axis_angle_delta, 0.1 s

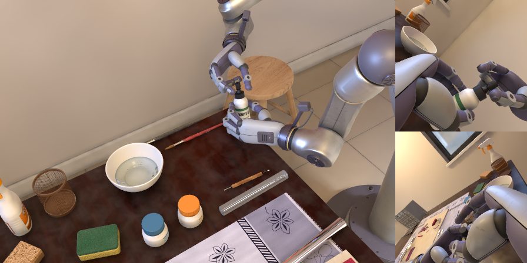R 582 139 186, -53 82 -24, 84 54 -2, 11, tips 15 30 137, 25 78 138, 6 36 96, -11 31 86. L 578 147 129, 39 -91 -15, -92 -40 0, 30, tips 17 -27 137, 24 -74 138, 6 -73 137, -14 -73 134. Camera 531 990 901, 14 -69 -71, -99 -12 -7

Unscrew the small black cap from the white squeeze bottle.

right position: 0.0 0.0 0.0; rotation: 0.51 0.62 0.60 0.1; gripper: 1.4; thumb: 0.1 -0.3 0.0; index: 0.0 -0.1 0.0; middle: 0.0 0.1 0.3; ring: 0.0 0.0 0.2
left position: 0.0 0.0 0.0; rotation: -0.36 -0.92 -0.17 0.2; gripper: 1.5; thumb: 0.1 -3.1 -1.1; index: -0.1 2.0 -0.7; middle: 0.0 0.9 -0.3; ring: 0.0 0.5 -0.1
